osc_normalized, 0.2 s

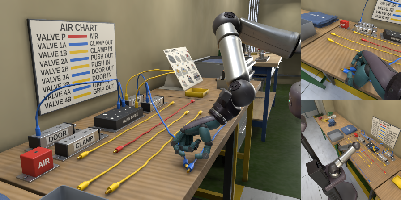R 388 442 26, -3 49 -87, 100 7 0, 14, tips 17 27 106, 17 68 107, 7 44 74, -10 40 67, -21 39 60. Base. Camera 167 1091 366, 45 -86 -24, -89 -46 -2

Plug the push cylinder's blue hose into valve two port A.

[0.003, 0.037, -0.057, -0.003, 0.004, -0.011, 0.69, 0.000, 0.000, 0.000, 0.000, 0.000, 0.000, 0.000, 0.000, 0.000, 0.000, 0.000, 0.000, 0.000, 0.000, 0.000, 0.000, 0.000, 0.000]
